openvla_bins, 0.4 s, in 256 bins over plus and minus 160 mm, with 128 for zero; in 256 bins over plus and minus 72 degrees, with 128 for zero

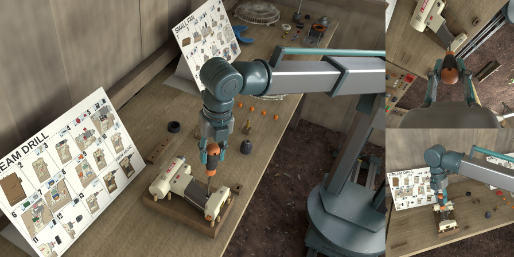R 47 66 909, -5 74 67, 97 -14 22, 31. Base. Camera 920, 5 -74 -67

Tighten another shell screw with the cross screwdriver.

129 129 128 132 62 68 60 128 128 128
